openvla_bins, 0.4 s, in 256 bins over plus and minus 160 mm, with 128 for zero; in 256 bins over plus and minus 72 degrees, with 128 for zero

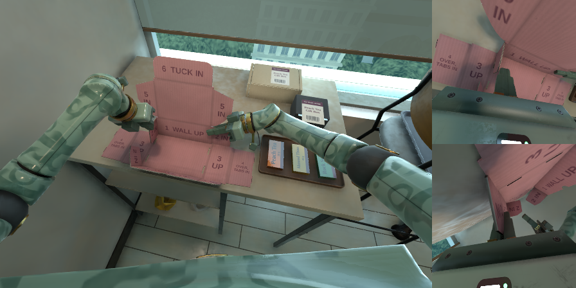R -19 -45 676, -91 17 37, -20 60 -78, 3. L -216 -57 623, 17 25 95, 99 -2 -17, 0. Base. Camera 583, 0 -57 -82

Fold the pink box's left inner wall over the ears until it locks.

129 131 122 143 127 130 0 74 118 100 118 123 101 0 128 128 128
